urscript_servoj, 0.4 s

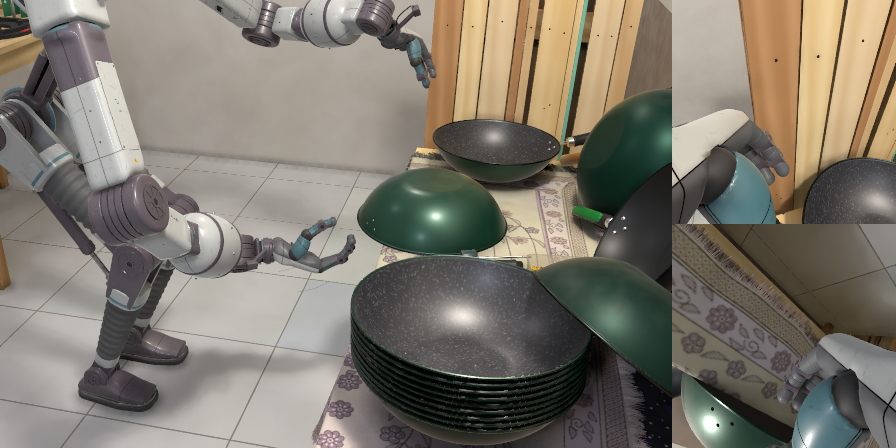R joints 58 25 -96 80 -84 -67 -52, 589 29 523, 71 28 64, 60 22 -77, 51, tips 22 23 153, 30 94 154, 6 96 154. L joints 54 54 -24 115 12 -100 124, 727 480 796, 50 -1 -86, -1 -100 0, 60, tips 21 -18 153, 30 -98 155, 5 -99 154. Torso joints 345. Base. Camera 923 -1478 1347, -20 87 -46, 97 23 2
servoj([1.0178, 0.4328, -1.6773, 1.4029, -1.4593, -1.1614, -0.9009]) # right
rq_move(145) # right
set_thumb([0.022, 0.023, 0.153]) # right
set_index([0.030, 0.094, 0.154]) # right
set_middle([0.006, 0.096, 0.154]) # right
servoj([0.9460, 0.9422, -0.4251, 2.0033, 0.2121, -1.7505, 2.1689]) # left
rq_move(126) # left
set_thumb([0.021, -0.018, 0.153]) # left
set_index([0.030, -0.098, 0.155]) # left
set_middle([0.005, -0.099, 0.154]) # left
set_torso([0.345])
set_base([0.000, 0.000, 0.0000])

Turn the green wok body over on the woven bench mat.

servoj([1.0259, 0.4088, -1.6772, 1.3394, -1.5055, -1.1831, -0.8403]) # right
rq_move(170) # right
set_index([0.030, 0.094, 0.155]) # right
set_middle([0.006, 0.093, 0.154]) # right
servoj([0.9452, 0.9423, -0.4248, 2.0030, 0.2124, -1.7491, 2.1692]) # left
set_index([0.030, -0.097, 0.155]) # left
set_base([0.000, 0.000, 0.0001])
